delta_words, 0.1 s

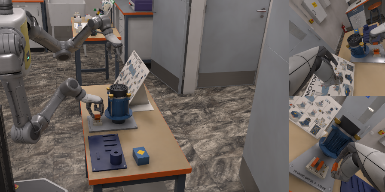R -225 875 1592, 16 99 4, 96 -17 23, 17, tips 14 25 134, 17 68 135, 7 49 68, -12 47 60. L -162 657 1908, 0 100 -1, -78 0 63, 26, tips 14 -22 134, 16 -80 135, 7 -47 80, -11 -43 71. Base. Camera 963, 2 43 90, 100 -4 0

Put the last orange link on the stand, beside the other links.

R left 4 down 14 away 18 cw 1 close 15t502520495i502482494m500500500r500499500 L right 0 close 1t500500500i500501500m500500499r500500500 B500500500
